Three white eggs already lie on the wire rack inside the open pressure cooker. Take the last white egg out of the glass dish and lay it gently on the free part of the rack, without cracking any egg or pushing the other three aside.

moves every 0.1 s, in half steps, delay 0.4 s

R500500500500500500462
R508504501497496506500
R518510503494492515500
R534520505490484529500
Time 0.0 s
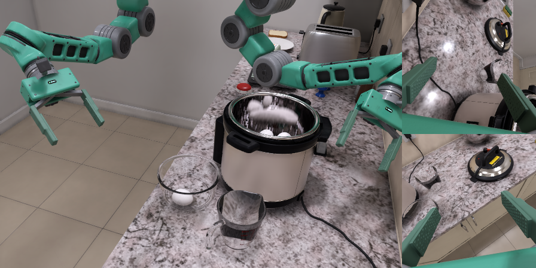C534 R437612411560557444434497425104e429604532 L595621411455561435412460524104e560614514

R545528507486478540500
R555534508482470550500
R561536511482466552500
R563538512484464554500
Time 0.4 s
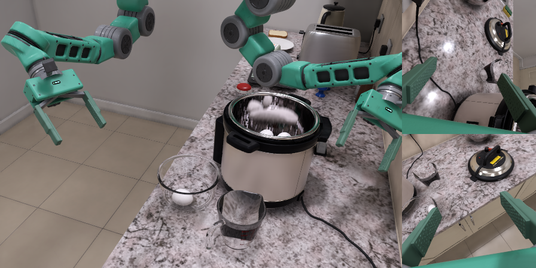C534 R441614412557561445439488422092e431605532 L595621411455561435412460524104e560614514

R561538511486462552500
R559538511488460553500
R559540511488458553500
R561538511490458551500
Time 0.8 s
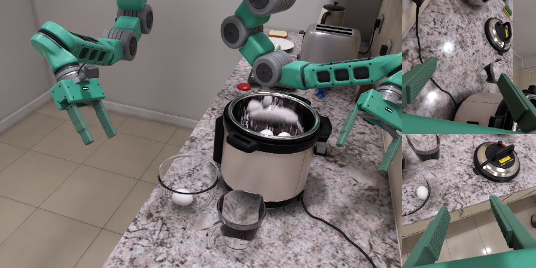C534 R452621414546573449466461414066e436607534 L595621411455561435412460524104e560614514

R561540511494456550500
R559540511497454548500
R559542511499454546500
R563544514502450543500
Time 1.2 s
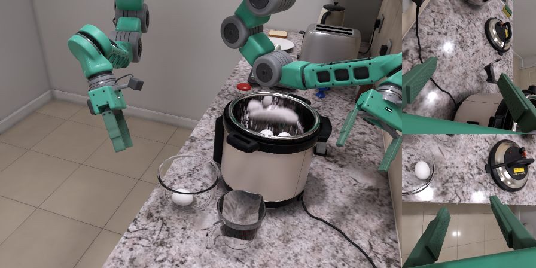C534 R464629416531583453507449414066e440609534 L595621411455561435412460524104e560614514

R567546514506446537500
R567548514509442532500
R565548514510440528500
R562548516510442526500
